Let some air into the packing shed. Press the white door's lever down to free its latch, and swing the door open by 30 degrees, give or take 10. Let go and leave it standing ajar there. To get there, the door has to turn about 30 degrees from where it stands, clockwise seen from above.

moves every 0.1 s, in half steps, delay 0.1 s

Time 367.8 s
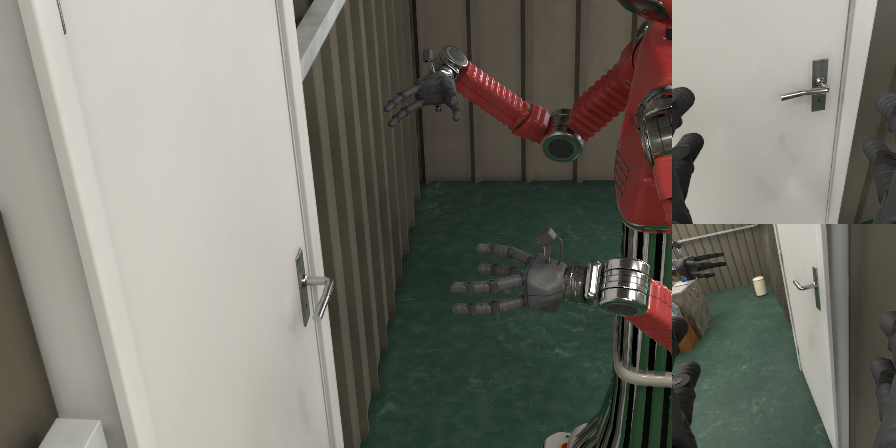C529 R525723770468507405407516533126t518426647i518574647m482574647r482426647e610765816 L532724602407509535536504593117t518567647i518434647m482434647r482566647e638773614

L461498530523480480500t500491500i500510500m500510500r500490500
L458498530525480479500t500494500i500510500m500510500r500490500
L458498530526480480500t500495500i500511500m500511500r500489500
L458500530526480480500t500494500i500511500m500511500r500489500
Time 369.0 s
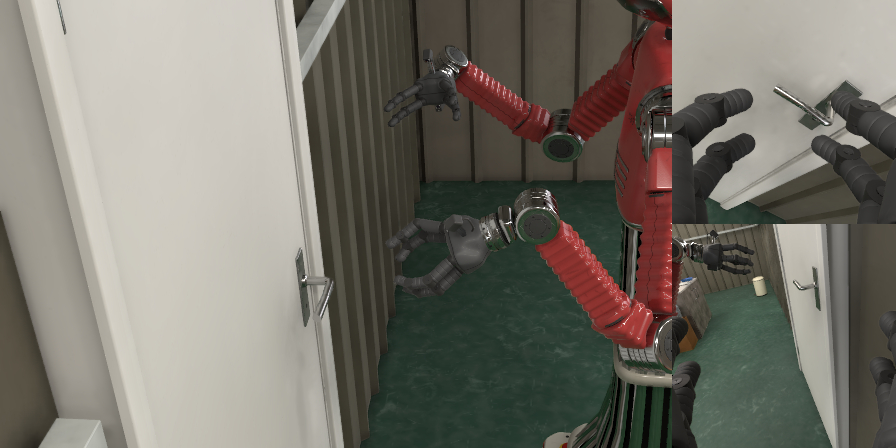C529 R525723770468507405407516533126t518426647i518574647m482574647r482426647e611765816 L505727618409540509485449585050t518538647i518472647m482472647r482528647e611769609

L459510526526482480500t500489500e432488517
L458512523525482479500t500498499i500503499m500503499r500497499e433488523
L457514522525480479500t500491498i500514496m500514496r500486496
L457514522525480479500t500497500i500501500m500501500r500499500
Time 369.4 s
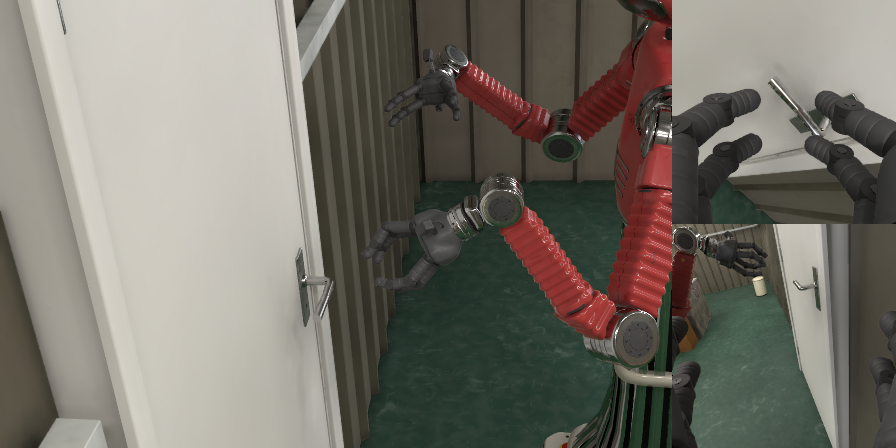C529 R525723770468507405407516533126t518426647i518574647m482574647r482426647e611766816 L496731624415552505465438570036t518529646i518477646m482477646r482523646e597766612

L458518523525480479500t500496501i500497501m500497501r500503501e449480513
L460520521525480482500e461470494
L461522517525482482500t500499500e471464479
L463522514526482480500i500499500m500499500r500501500e472460477
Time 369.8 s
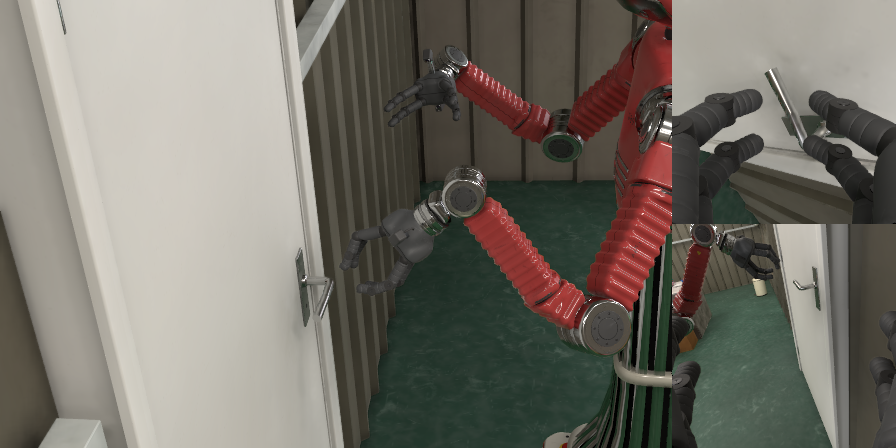C529 R525723770468507405407516533126t518426647i518574647m482574647r482426647e611766816 L487736628423564503447433551031t518524647i518477647m482477647r482523647e585761614

L463526514525480479500e471460479
L464530512525480479500e472468490
L467530509525482482500e471482510
L471526507524484483500e473488517
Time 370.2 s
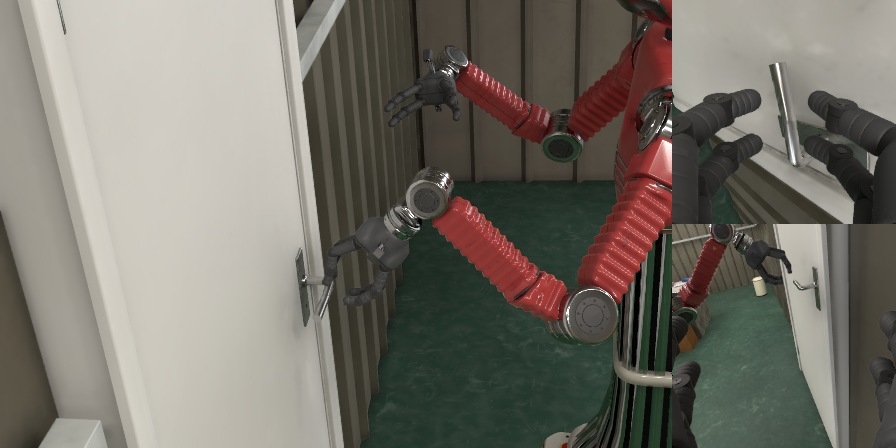C529 R525723770468507405407516533126t518426647i518574647m482574647r482426647e611766816 L479743631433574506430435530031t518524647i518476647m482476647r482524647e579753611

L477524507518488487500e481486505
L482520503514490488500e486486499
L486518502509492492500
L489514501
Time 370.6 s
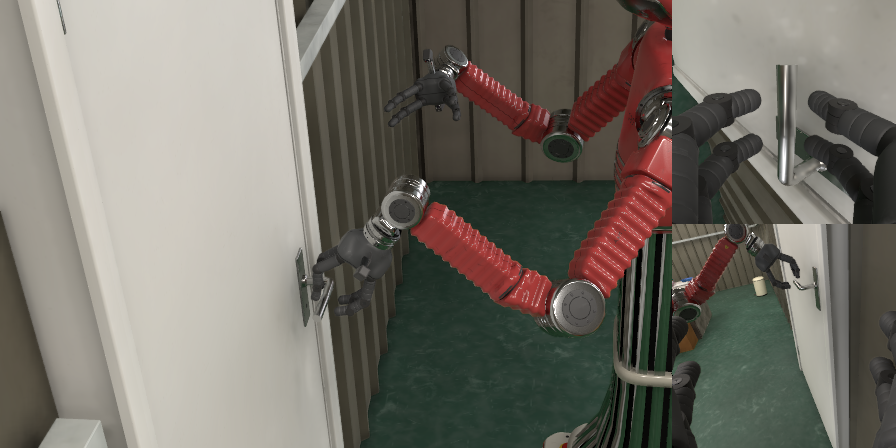C529 R525723770468507405407516533126t518426647i518574647m482574647r482426647e611766816 L474748632440580510422440515031t518524647i518476647m482476647r482524647e574750612

L493510502
L497502500
hold
hold
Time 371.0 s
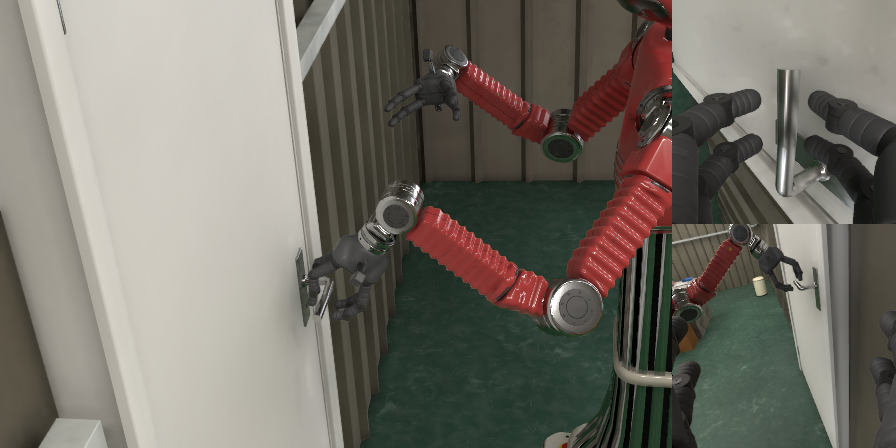C529 R525723770468507405407516533126t518426647i518574647m482574647r482426647e610766816 L472750632441580510421440514031t518524647i518476647m482476647r482524647e573750613

hold
hold
L504496498
L504494498
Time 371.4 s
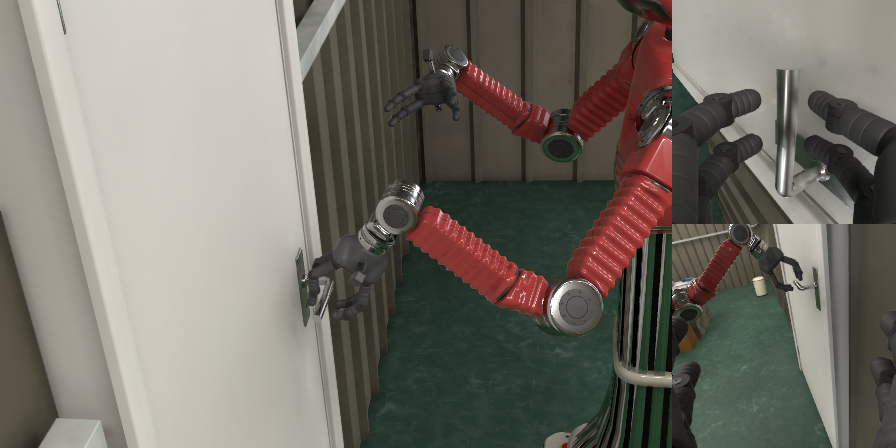C529 R525723770468507405407516533126t518426647i518574647m482574647r482426647e610766816 L472750632441580510421440514031t518524647i518476647m482476647r482524647e573750613

hold
hold
hold
L496500505t500498500i500502500m500502500r500498500
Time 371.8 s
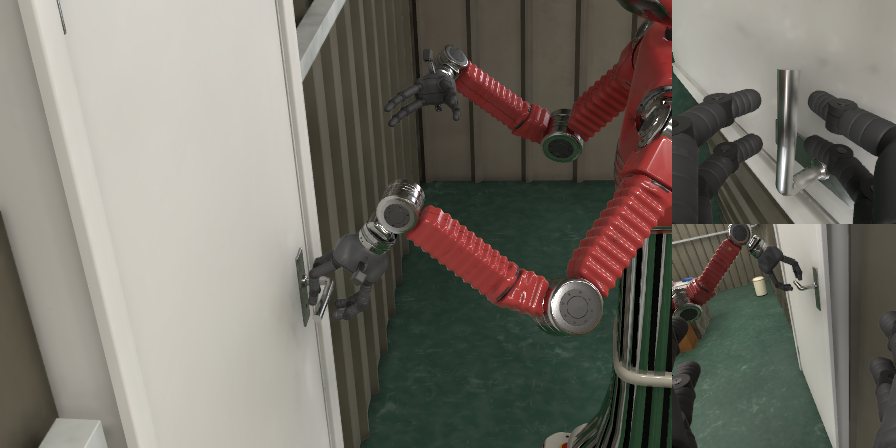C529 R525723770468507405407516533126t518426647i518574647m482574647r482426647e610766816 L472750632441580510421440514031t518524647i518476647m482476647r482524647e573750613

L492504507t500495500i500505500m500505500r500495500
L493502505t500495500
Lt500495500i500505500m500505500r500495500
Lt500495500i500505500m500505500r500495500
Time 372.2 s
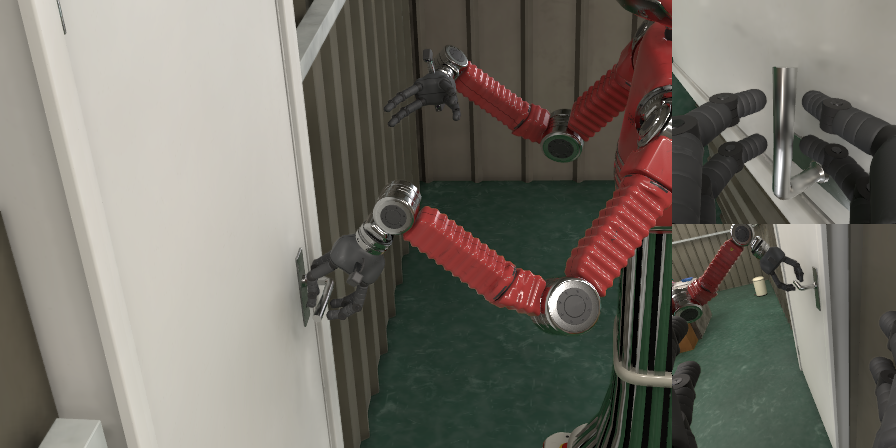C529 R525723770468507405407516533126t518426647i518574647m482574647r482426647e610766816 L471751633441580510421440514022t518519647i518480647m482480647r482520647e573750614

L503498500t500495500i500505500m500505500r500495500
Lt500495500i500505500m500505500r500495500
Lt500495500i500505500m500505500r500495500
Lt500501500i500501500m500502500r500495500
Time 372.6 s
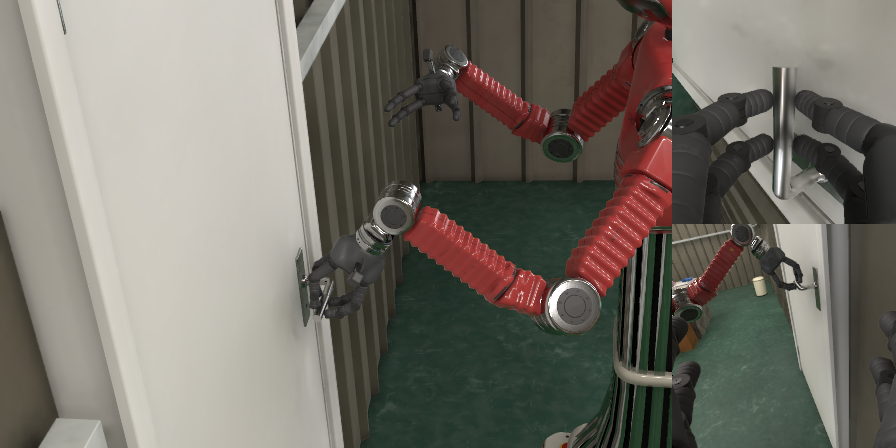C529 R525723770468507405407516533126t518426647i518574647m482574647r482426647e610766816 L471751633441580510421440514013t518514647i518485647m482485647r482514647e573750614

Lt500494497i500509496m500509496r500492496
Lt500483491i500524488m500523488r500477488
Lt500474485i500535478m500535478r500465478
L503498500503500500500t500473485i500537477m500537477r500463477
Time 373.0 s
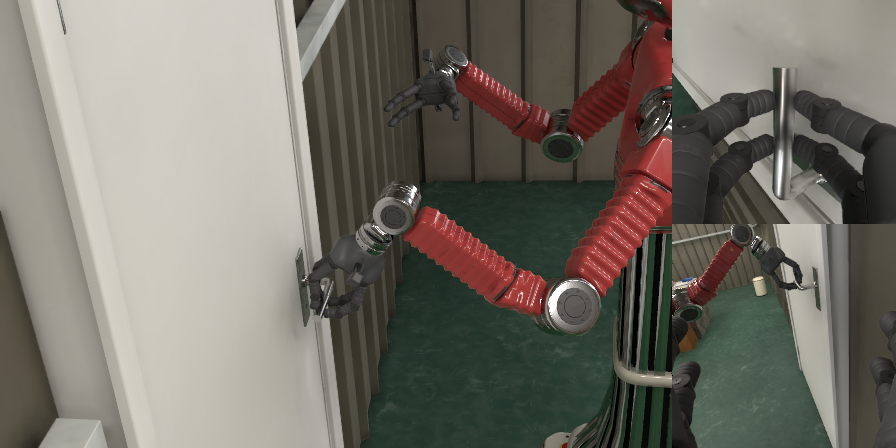C529 R525723770468507405407516533126t518426647i518574647m482574647r482426647e610766816 L471751633441580510421440514009t518513646i518487646m482487646r482512646e573750614

L501504498511500499500r500464477
L503512497521500496500
L501522498529502495500
L503530500536502493500i500536478
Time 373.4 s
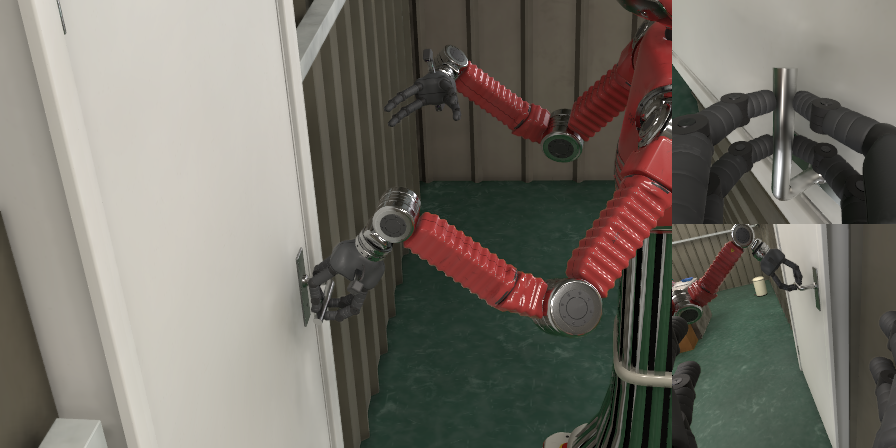C529 R525723770468507405407516533126t518426647i518574647m482574647r482426647e610766816 L471753633442579517420440508008t518512646i518488645m482488646r482512646e573750614

R501498498 L502532504539500493500
L502534507539500493500e506522521
L502534510539500493500e507522523
L503534513536502493500e505520519
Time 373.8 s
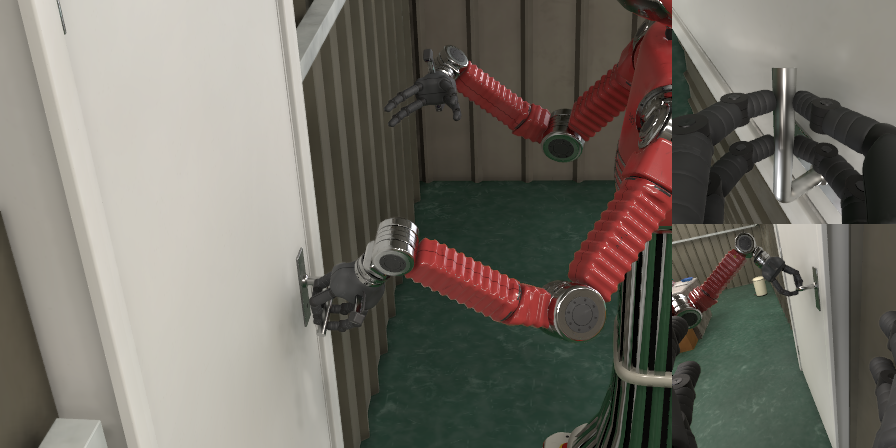C529 R525723770468507405407516533126t518426647i518574647m482574647r482426647e611766816 L471759634445574539418443491008t519512646i518488645m482489645r482512646e575754617

L506528512528502494500e506516515
L508522512519502495500m500534479e506514512
L507514508511502496500
L505510507
